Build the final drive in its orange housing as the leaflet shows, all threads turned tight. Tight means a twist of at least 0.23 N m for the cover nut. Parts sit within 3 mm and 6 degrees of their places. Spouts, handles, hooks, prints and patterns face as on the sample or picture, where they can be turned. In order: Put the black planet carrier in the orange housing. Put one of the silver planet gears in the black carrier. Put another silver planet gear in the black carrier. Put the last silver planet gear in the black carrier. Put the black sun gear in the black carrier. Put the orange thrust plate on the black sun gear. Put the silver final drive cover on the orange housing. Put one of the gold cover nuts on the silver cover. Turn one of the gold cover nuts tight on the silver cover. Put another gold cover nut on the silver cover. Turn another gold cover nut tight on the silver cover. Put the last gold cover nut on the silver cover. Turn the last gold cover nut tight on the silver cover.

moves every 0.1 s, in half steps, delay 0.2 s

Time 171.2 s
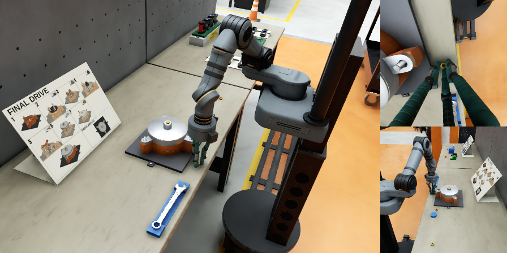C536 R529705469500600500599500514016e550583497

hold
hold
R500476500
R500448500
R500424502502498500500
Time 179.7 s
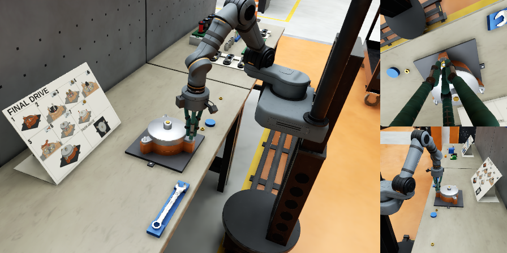C536 R521684486500600500477500403014e553570515

R500510498498620498500
R500510498500620500500
R500510498500620500500
R500510498500620500500
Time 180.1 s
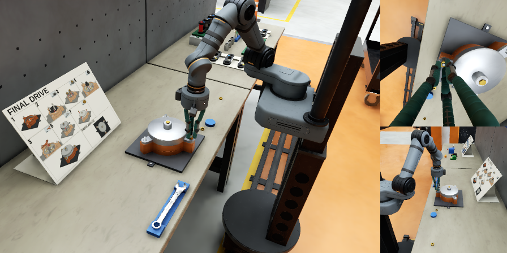C536 R521684486500600500410500457014e553570515

R500510498500618500500
R500510498500618498500
R500510498500610498500
R500510500500572500500
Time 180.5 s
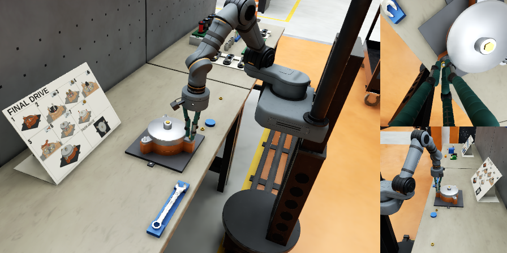C536 R521684486500600500409500542014e553570515

hold
hold
hold
R500502500500502498503
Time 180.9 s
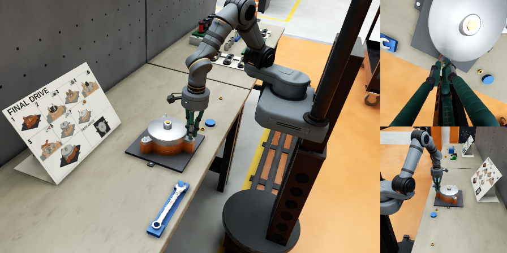C536 R521684486499600500426499568014e553570515

R500494500500494498500
R500494500500452500500
R500496500500406502497
R500500500500386500500e500504502
R500500498500382500500
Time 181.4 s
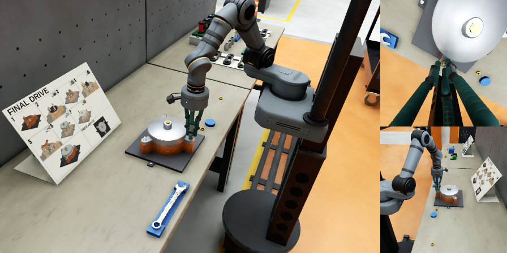C536 R521683486500600500412500547017e553570516

R500500500500382500500
R500500500500382500500
R500500500500382500500
R500500500500382500500
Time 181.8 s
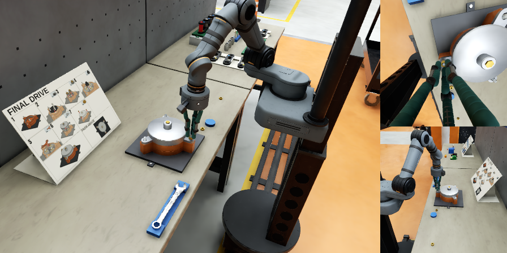C536 R521683486500600500408500461014e553570516

R500500500500382500500
R500500500500382500500
R500500500500382500500
R500502500500382500500
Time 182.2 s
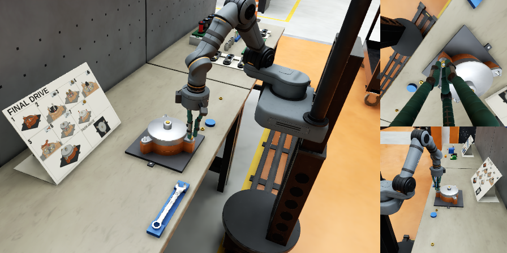C536 R521683486500600500473500404014e553569515

R498502500500382500500
R498500500500382500500
R500500500500382500500
R502500500500382500500
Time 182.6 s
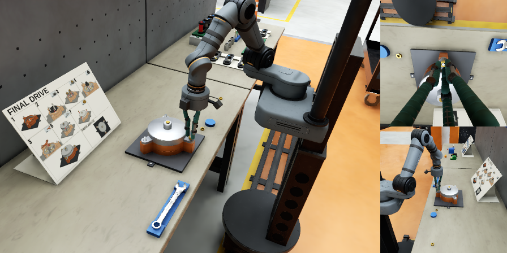C536 R521683486500600500558500419014e553569515

R500500500500382500500
R500500500500382500500
R500500500500382502500
R500500500500382502500
